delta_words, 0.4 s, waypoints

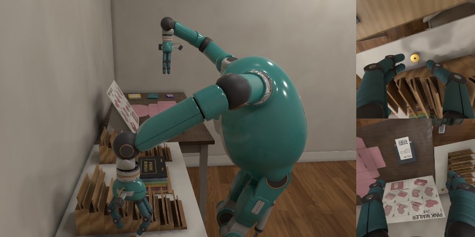R -57 208 1659, -1 100 0, -3 0 -100, 126, tips 0 -75 146, 12 74 147, -12 74 147. L -127 515 717, -1 100 2, -97 -1 24, 44, tips 0 31 146, 12 -30 146, -12 -30 146. Base. Camera 576, 0 28 96, 100 -1 0

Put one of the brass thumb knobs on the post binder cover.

R right 0 L right 2 down 44 away 9 tipaway 0t500500500i500500499m500499500 B500500500
